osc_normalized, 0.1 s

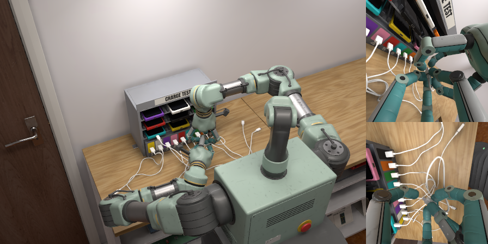R 492 -35 149, 11 -8 -99, -81 56 -14, 36, tips 0 -26 133, 22 12 132, -22 13 132. L 478 -23 153, 82 -56 -12, 8 -10 99, 2, tips 0 12 145, 0 -6 141, -9 -4 145. Base. Camera -544 495 1253, 69 -30 -66, -42 -91 -3

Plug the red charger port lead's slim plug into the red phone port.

[0.000, 0.000, 0.000, 0.000, 0.000, 0.000, 0.51, 0.000, 0.000, 0.000, 0.000, 0.000, 0.000, 0.000, 0.000, 0.000, 0.000, 0.000, 0.000, 0.000, 0.000, 0.000, 0.50, 0.000, 0.031, 0.031, 0.025, -0.012, 0.050, -0.025, -0.012, 0.056, 0.000, 0.000, 0.000]
